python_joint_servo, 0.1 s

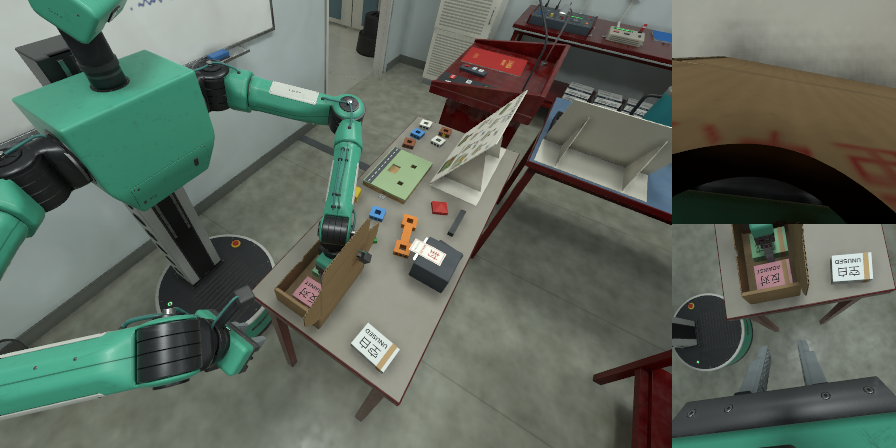R joints 91 49 -84 95 -70 78 -45, 619 -200 237, -1 45 -89, 100 0 -1, 34. L joints 82 28 -102 91 83 -75 63, 604 110 16, 0 0 -100, -1 -100 0, 83. Torso joints 614. Base. Camera 847 -276 826, -33 53 -78, 83 56 3
right.servo_j([1.584, 0.862, -1.464, 1.651, -1.217, 1.356, -0.793])
right.gripper.move(0.034)
left.servo_j([1.439, 0.495, -1.775, 1.582, 1.449, -1.304, 1.105])
left.gripper.move(0.083)
torso.move(0.614)
base.move(0.000, 0.000, 0.000)

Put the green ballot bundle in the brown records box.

left.servo_j([1.440, 0.495, -1.775, 1.584, 1.447, -1.303, 1.108])
left.gripper.move(0.088)
